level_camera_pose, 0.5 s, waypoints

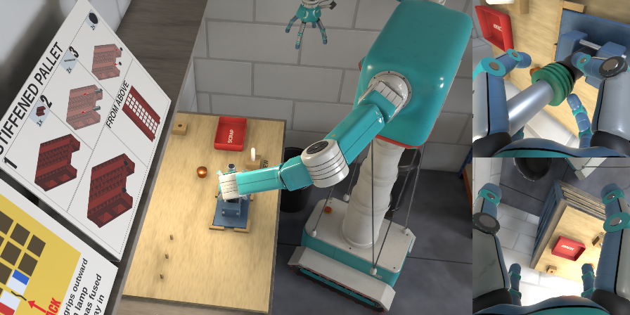R 247 1028 1507, 0 100 0, -49 0 -87, 126, tips 0 -73 123, 72 0 123, 0 72 123, -72 0 123. L -17 1241 994, -2 77 63, 72 45 -52, 64, tips 0 39 123, 38 0 123, 0 -39 123, -39 0 123. Base. Camera 1388, 0 74 67, 100 0 0
R562757627500600500451500413126t500500500i500500500m500500500r500500500 L496810498498577563572545448064t500500500i500500500m500500500r500500500 B500500500

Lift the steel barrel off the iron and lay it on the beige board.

L495805499534581547523542412064
